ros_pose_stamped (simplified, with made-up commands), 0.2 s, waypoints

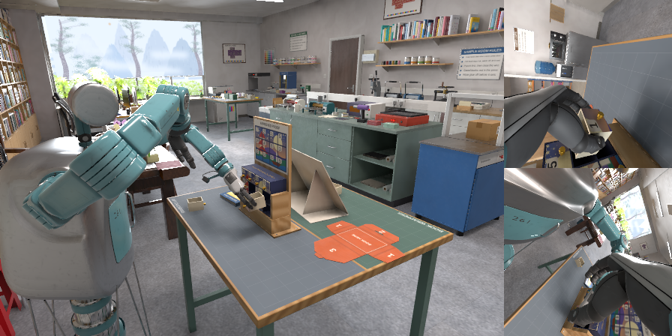R 371 -61 373, 32 12 -94, -35 94 0, 68, tips 15 5 125, 21 88 125, 4 88 126. L 573 122 141, 57 11 -81, -19 98 0, 48, tips 15 -14 124, 21 -77 125, 4 -77 125. Base. Camera 436 -971 628, 13 94 -30, 99 -15 -3
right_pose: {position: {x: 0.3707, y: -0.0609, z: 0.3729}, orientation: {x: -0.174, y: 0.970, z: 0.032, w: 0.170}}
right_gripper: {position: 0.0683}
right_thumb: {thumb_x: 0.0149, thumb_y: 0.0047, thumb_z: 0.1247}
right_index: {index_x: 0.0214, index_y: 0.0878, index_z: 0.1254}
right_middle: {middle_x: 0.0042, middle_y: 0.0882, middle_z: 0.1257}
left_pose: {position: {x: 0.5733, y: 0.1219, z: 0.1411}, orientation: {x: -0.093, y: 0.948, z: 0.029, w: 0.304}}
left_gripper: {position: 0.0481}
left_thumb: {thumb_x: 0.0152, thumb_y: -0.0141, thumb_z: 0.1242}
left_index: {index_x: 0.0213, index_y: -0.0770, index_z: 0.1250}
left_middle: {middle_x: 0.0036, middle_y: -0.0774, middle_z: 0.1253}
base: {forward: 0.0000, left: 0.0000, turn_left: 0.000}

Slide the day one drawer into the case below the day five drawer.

right_pose: {position: {x: 0.3713, y: -0.0616, z: 0.3729}, orientation: {x: -0.174, y: 0.969, z: 0.030, w: 0.173}}
right_gripper: {position: 0.0691}
right_thumb: {thumb_x: 0.0150, thumb_y: 0.0044, thumb_z: 0.1247}
right_index: {index_x: 0.0214, index_y: 0.0880, index_z: 0.1254}
right_middle: {middle_x: 0.0042, middle_y: 0.0883, middle_z: 0.1257}
left_pose: {position: {x: 0.5840, y: 0.1264, z: 0.1411}, orientation: {x: -0.091, y: 0.943, z: 0.031, w: 0.320}}
left_gripper: {position: 0.0344}
left_thumb: {thumb_x: 0.0162, thumb_y: -0.0329, thumb_z: 0.1212}
left_index: {index_x: 0.0209, index_y: -0.0647, index_z: 0.1230}
left_middle: {middle_x: 0.0037, middle_y: -0.0702, middle_z: 0.1239}
base: {forward: 0.0005, left: 0.0004, turn_left: 0.000}
